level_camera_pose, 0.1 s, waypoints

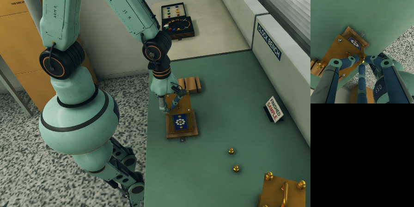R -54 595 635, 0 100 0, -98 0 -19, 17, tips 0 -17 147, 13 8 146, -16 8 147. Base. Camera 755, -11 66 74, 99 17 0
R487649409500600500402500481017t500500500i500500500m500500500 B500500500

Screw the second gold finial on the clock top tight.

R487649409499600500454499411019i501501500m499500500 B501500500
